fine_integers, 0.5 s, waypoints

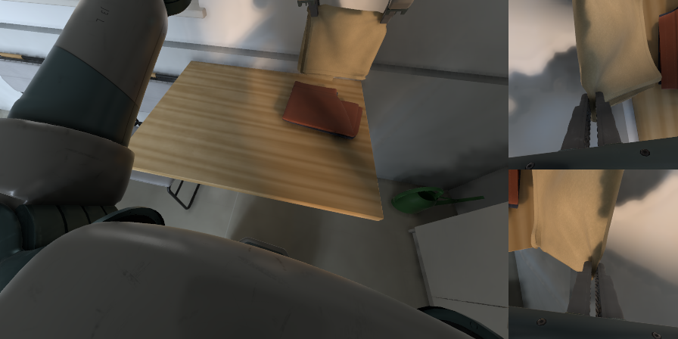R 937 -181 280, 69 -14 -71, 72 3 69, 7. L 930 51 280, 68 -21 -71, -73 -3 -69, 9. Base. Camera 122 20 500, 49 15 -86, 30 -95 0
93712,-18058,27982,17480,17007,5674,715,93042,5056,27998,-17895,18873,-9436,918,0,0,0

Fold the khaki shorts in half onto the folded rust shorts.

94626,-18300,27751,17818,16330,6191,677,95302,4769,27742,-16999,19034,-9411,664,12,-30,-5
